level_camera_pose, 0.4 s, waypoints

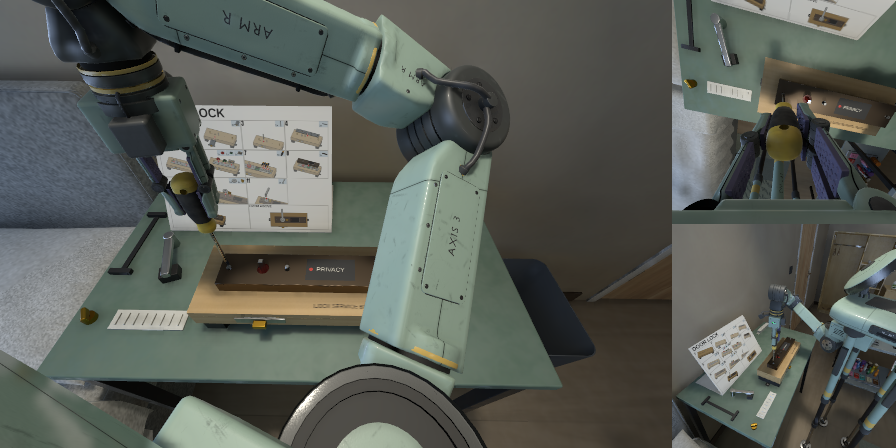R -196 251 270, 0 100 1, 98 0 20, 31. Base. Head 22 48. Camera 534, 0 74 67, 100 0 0
R451563318500600501598500520031 B500500500 E500500

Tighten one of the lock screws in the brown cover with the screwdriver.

R451563318500600500544500590000 E499500
